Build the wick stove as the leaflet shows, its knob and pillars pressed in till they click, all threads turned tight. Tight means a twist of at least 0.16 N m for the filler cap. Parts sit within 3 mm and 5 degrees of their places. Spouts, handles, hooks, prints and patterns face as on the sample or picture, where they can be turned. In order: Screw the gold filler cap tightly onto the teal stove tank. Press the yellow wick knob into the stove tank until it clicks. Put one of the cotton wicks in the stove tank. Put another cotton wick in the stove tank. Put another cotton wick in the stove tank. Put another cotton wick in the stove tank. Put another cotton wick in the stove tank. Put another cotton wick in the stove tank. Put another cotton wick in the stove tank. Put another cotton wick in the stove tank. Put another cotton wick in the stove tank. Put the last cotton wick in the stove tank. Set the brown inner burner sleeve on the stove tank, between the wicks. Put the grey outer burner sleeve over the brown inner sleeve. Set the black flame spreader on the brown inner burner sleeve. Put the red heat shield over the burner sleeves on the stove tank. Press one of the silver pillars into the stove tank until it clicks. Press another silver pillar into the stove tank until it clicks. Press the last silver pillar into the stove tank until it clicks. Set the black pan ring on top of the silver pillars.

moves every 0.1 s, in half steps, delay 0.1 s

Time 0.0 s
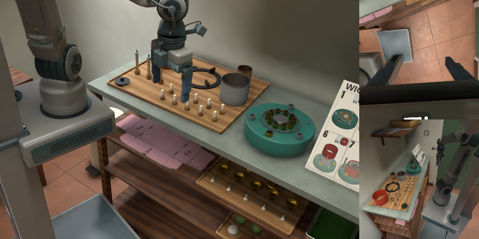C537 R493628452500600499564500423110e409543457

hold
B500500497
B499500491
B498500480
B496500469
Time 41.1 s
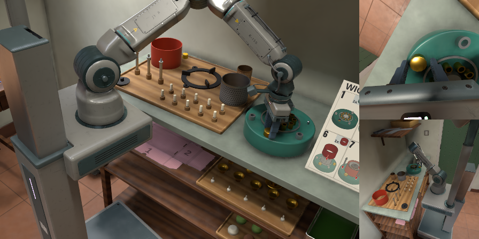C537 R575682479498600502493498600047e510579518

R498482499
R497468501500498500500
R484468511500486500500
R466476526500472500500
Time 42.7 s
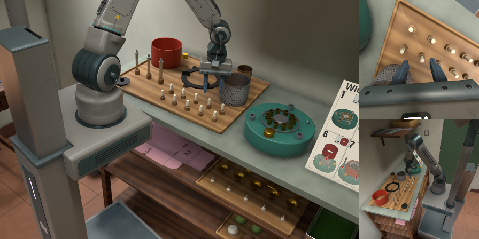C537 R530678535499600498400499499044e472554528

R472508631501424498500
R474506632503424499500
R474506632502422501500
R474506632500422500500
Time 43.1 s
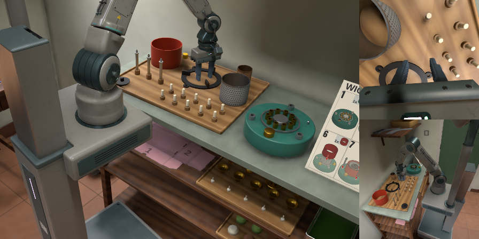C537 R524680563500600499416499445044e468557535

R474506632501424498500
R474506632501424498500
R475506630501422498500
R475506630500422500500
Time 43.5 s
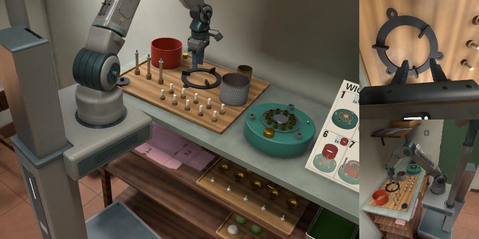C537 R518681590501600499459499409044e468563544

R472506631500422500500
R472506631502422501500
R474508632502424501500
R476508628501426498500
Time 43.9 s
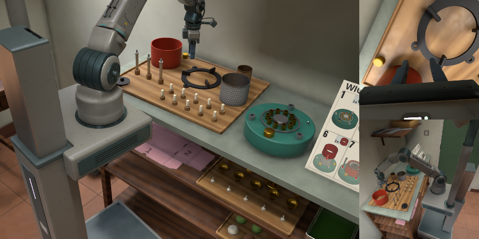C537 R512683618500600500515500401044e470575554

R478510618501430498500
R481512601501440498500
R489516568500458500500
R492516540502474501500
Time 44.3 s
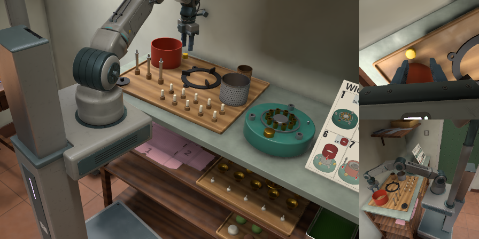C537 R508686640500600500558499419044e472594564

R497508517503488499500
R500502504
R500500500500500500500
hold
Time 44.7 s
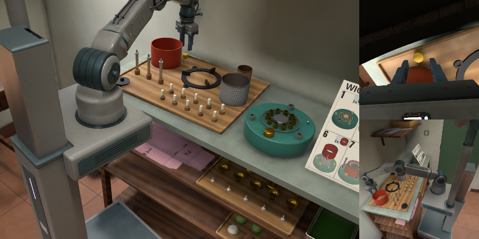C537 R507688644500600500565500424044e472600567

hold
hold
R500508500
R499520502499500502500
R497536501
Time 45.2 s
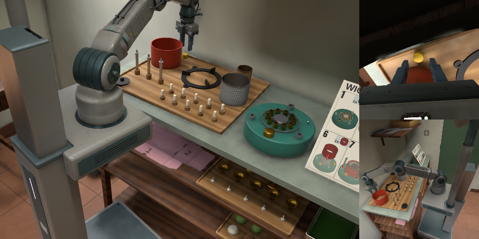C537 R507688644500600500565500424044e473601567

R497544501
R500540500
R500528500
R500512500
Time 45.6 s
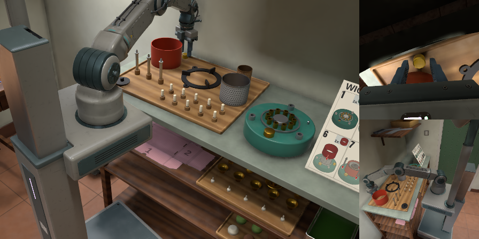C537 R506696644499600499565500424044e473606568

R500504500
hold
hold
R500498500500500500460
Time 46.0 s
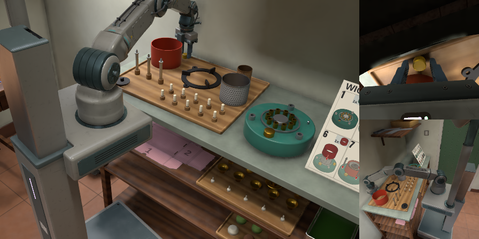C537 R506698644499600500565500424044e473607568

R500498500500500500460
R500500500500500500460
R500500500500500500490
R500500500500500500490
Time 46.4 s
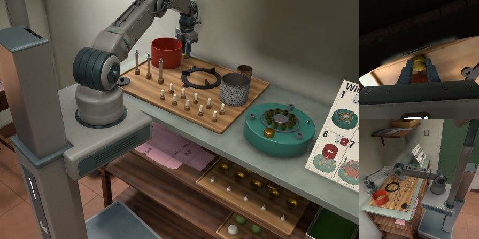C537 R506698644499600500565500424027e473607568

R500500500500500500490
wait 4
R501484498
R501466498
R500446496500504500500
R502434489500506500500
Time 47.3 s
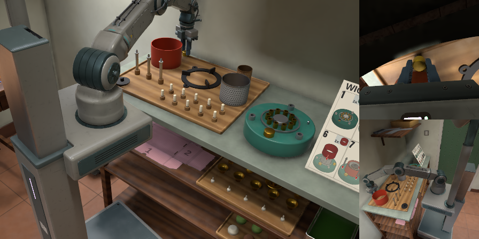C537 R507693644499600500565500424027e473605568

R509418470500508500500
R517412445499510502500
R527430413499512502500
R534458390500514500500
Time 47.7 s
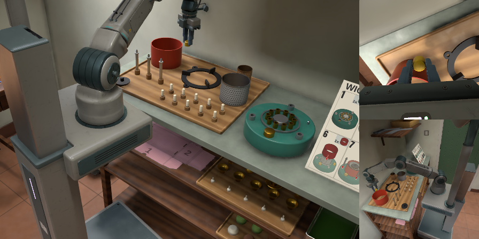C537 R509677636499600500559501420027e473591562

R542480376500514500500
R548490375500514500500
R554498376497514501500
R559498379497514501500
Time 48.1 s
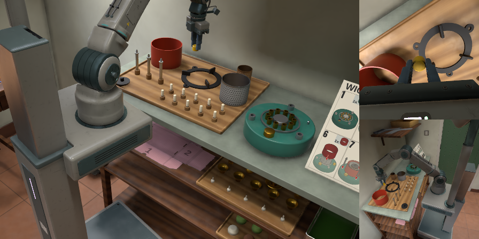C537 R518673611499600500551501414027e474571548

R566496383500512500500
R571494386500512500500
R576496389500514500500
R580496394498514499500
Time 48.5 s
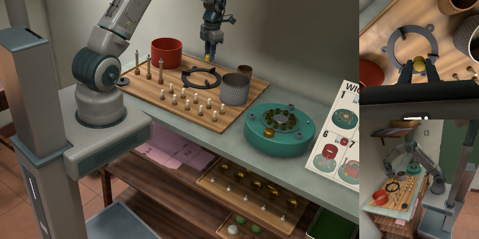C537 R532672587499600500542501409027e479563536

R584496396498514499500
R587494398500514500500
R590494398500514500500
R590496398498512499500
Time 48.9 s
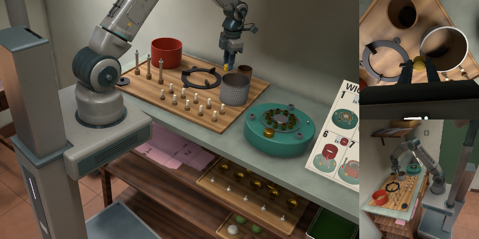C537 R550671565499600500533501406027e487562527

R589496399498512499500
R588496401500514500500
R589494399500514500500
R590494398500514500500
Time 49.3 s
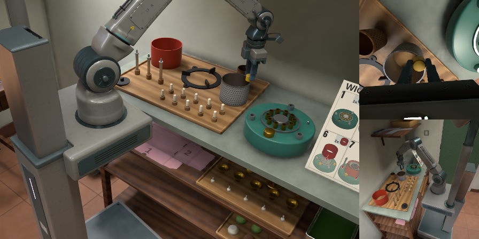C537 R569670544499600500524500403027e496564519

R589494399498514499500
R589496399498514499500
R589494399501514498500
R589496399501514498500
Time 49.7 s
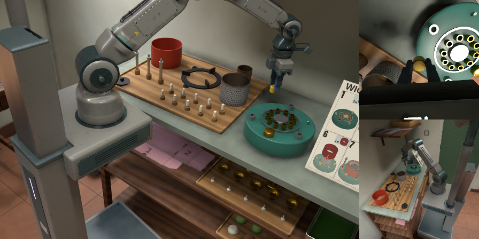C537 R588669523499600500514500401027e507571510

R589498399500514500500
R587506403498514499500
R575524415498512499500
R559538433501510498500
